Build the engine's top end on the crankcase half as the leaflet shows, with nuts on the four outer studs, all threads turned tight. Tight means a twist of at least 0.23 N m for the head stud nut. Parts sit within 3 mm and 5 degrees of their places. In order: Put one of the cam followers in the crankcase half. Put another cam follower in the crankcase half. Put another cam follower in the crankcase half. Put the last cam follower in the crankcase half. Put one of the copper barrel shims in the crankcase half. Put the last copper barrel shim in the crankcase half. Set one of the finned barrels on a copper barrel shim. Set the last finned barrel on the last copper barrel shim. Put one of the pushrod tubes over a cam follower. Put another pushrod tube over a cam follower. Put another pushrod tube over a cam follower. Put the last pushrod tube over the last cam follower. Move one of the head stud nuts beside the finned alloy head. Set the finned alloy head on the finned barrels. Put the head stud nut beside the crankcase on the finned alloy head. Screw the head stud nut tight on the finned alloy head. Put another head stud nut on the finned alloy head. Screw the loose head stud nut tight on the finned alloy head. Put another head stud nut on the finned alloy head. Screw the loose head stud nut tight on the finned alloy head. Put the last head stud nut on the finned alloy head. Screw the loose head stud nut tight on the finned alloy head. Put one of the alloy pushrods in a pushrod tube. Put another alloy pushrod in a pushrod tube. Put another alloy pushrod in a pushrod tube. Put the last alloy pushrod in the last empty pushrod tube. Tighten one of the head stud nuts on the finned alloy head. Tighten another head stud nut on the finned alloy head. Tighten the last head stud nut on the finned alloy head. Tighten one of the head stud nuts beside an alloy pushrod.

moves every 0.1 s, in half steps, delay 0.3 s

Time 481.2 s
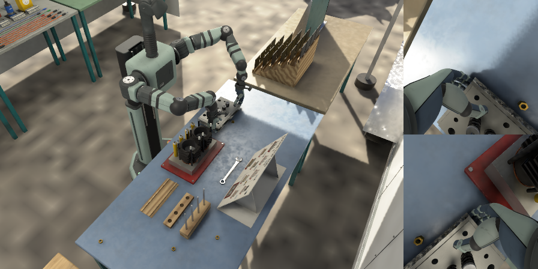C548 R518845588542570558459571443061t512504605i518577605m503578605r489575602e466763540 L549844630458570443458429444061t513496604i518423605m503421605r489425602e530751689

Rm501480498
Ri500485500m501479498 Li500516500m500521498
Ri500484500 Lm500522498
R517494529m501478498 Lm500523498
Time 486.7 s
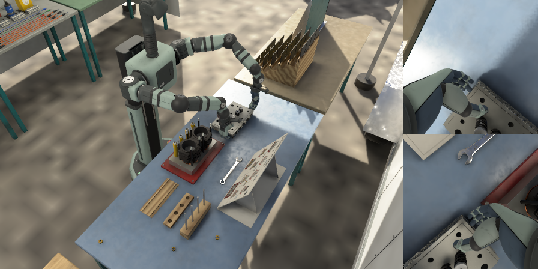C548 R535841571544567560461575446050t513504605i518574606m504561603r489575603e467760543 L571840618455567441459426447051t513496604i518426606m504439603r489425602e534751668

R496496497m500507500 L496494499
R496478497m500505500 L496478499m500498500
R496458499e498484498 L496458501
R494444501m500501500 L493440503
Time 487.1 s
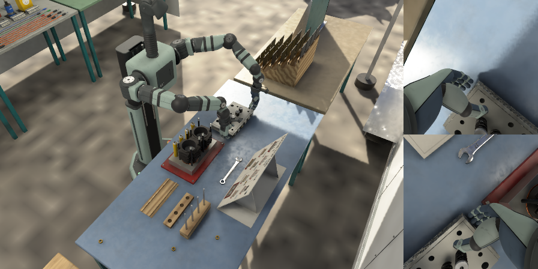C548 R535841571544566560461575446056t513504605i518575605m503571605r489575603e467760542 L571841619455567441459425448057t513496604i518426605m503427605r489425602e534751668

R492438501 L491434505e494474511
R472466512500498502500 L474466520
R451504524 L455508537
R451518524 L455522537500498500500
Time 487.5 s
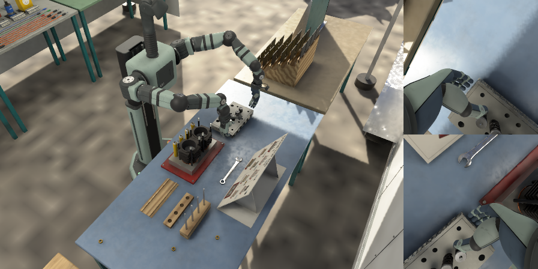C548 R535831571545566560461575446058t513504605i518575605m503575605r489575603e465754541 L571831619455567441459426447058t513496604i518426605m503426605r489425602e533745671

R463518518 L467518527
R478512509 L482510513
L493504503
L496500499
